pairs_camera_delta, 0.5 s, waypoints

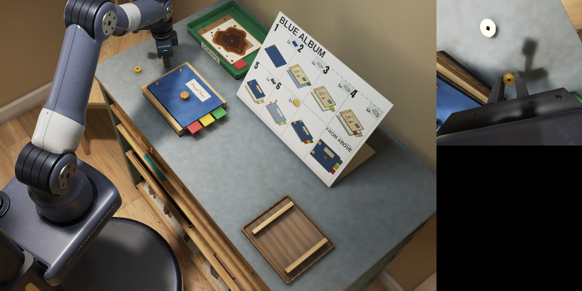R -171 -281 1565, 1 53 85, -18 -83 52, 24. Base. Camera 1196, -1 -53 -84

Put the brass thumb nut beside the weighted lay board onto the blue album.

position x=+7 y=-16 z=-57 rotation rx=-0.2 ry=-7.8 rz=-12.5 grip=-11 | base forward=+0 left=+0 turn_left=+0.0
